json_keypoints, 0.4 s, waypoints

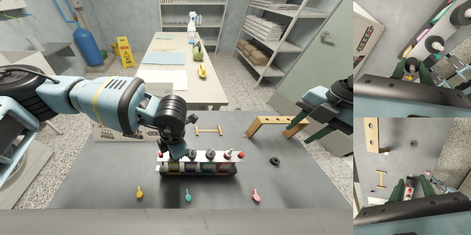R 380 -363 1049, 0 0 -100, -91 -42 0, 42. L 367 11 930, 0 -1 -100, -88 -47 0, 34. Base. Head 0 48. Camera 182 0 1335, 67 0 -74, 0 -100 0
{"right": {"points": [380.4, -362.8, 1169.0, 408.3, -350.0, 1048.9, 352.0, -375.8, 1049.0]}, "left": {"points": [366.9, 11.4, 1049.7, 343.6, -2.1, 929.7, 391.2, 23.4, 929.7]}, "base": [0.0, 0.0, 0.000], "head": [-0.001, 0.838]}

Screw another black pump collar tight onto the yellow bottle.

{"right": {"points": [380.3, -363.1, 1168.8, 408.2, -350.2, 1048.7, 351.9, -376.1, 1048.9]}, "left": {"points": [366.2, 10.2, 1049.8, 345.0, -0.9, 929.8, 388.2, 20.0, 929.8]}, "base": [-0.1, 0.0, 0.000]}
